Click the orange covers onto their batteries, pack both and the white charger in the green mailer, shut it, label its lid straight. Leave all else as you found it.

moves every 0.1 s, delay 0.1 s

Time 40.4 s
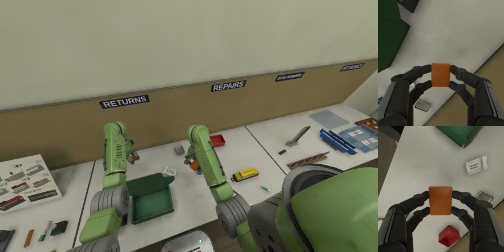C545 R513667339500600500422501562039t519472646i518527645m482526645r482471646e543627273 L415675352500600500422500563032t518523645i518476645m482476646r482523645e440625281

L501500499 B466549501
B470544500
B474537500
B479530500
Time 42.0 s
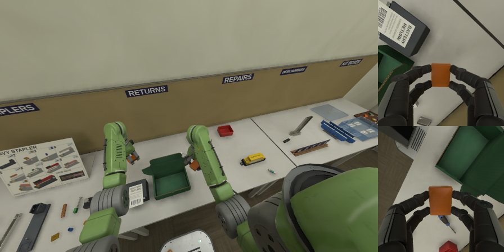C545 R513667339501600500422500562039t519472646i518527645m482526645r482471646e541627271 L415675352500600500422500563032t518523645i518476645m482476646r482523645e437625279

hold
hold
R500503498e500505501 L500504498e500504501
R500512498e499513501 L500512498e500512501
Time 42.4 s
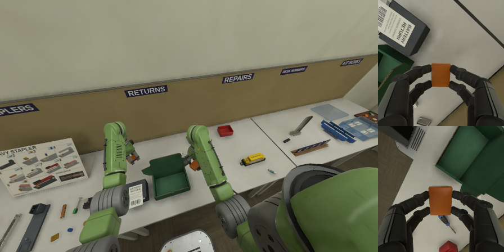C545 R513667339500600500422500562039t519472646i518527645m482526645r482471646e541627270 L415675352500600500422500563032t518523645i518476645m482476646r482523645e437625278

R500520499e499520501 L500520498e500519501
R500525500e500524501 L500524500e500522501
R500525499e500524501 L501525500e500523501
R501524499e500524501 L501524499e500523501
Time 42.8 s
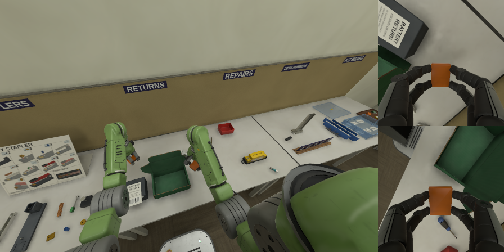C545 R513668339501600500422501562039t519472646i518527645m482526645r482471646e541626270 L415676352500600500422500563032t518523645i518476645m482476646r482523645e437624279

R501519498e500521501 L501519498e500522501
R501512498e499515502 L500511498e499517502
L500503499
hold
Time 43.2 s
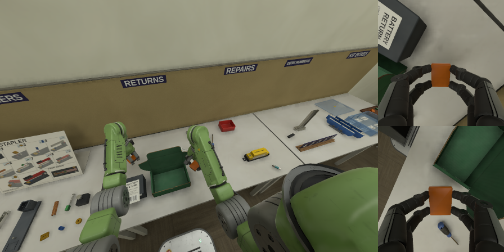C545 R513667338500600500422501562039t519472646i518527645m482526645r482471646e541626270 L415675352500600500422500563032t518523645i518476645m482476646r482523645e437625278

hold
hold
hold
R492501497500495500500 L500499499500493500500
R483503494500490500500 L500499499500485500500
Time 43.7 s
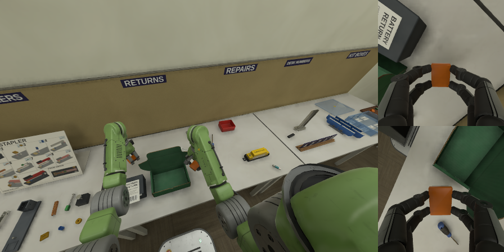C545 R513667339500600500422500562039t519472646i518527645m482526645r482471646e541627270 L415675352500600500422500563032t518523645i518476645m482476646r482523645e437625279

R475504491500486500500 L500499499500482500500
R471505489500483500500 L500499499500481500500
R469505489500482501500 L501499499500481500500
R468505491500482501500 L501499499500481500500
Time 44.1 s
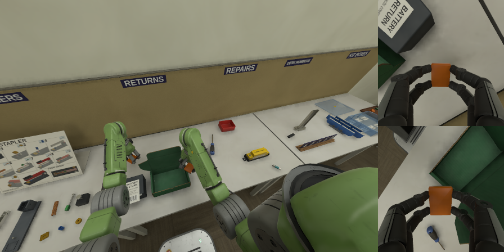C545 R503669335501600500411501546039t519472646i518527645m482526645r482471646e539628271 L415675352500600500409500542032t518523645i518476645m482476646r482523645e437626279

R468505491500482501500 L501499499501481500500
R470504492500482500500 L500499499500481500500
R471504493500483500500 L500500498500481500500
R471504493500483501500 L501499499500481500500
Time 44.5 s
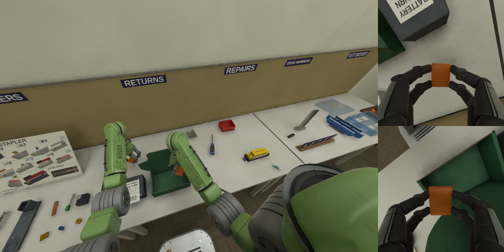C545 R490671332501600500402501520039t519472646i518527645m482526645r482471646e534628272 L415675352500600500401500515032t518523645i518476645m482476646r482523645e437626279

R471504493500482501500 L501499499500481500500
R470503494501482501500 L501499499500481500500
R470504494500482501500 L500499499500483500500
R470503494500483501500 L500499499500485500500
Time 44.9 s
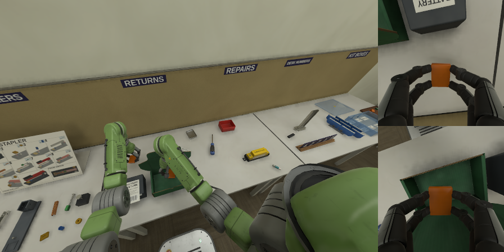C545 R477673330501600500400501494039t519472646i518527645m482526645r482471646e528628275 L415675352500600500401500486032t518523645i518476645m482476646r482523645e437627279

R475502495500486501500 L500499499500491500500
R482502497500490501500 L501499499500497500500
R491501498500494501500
hold
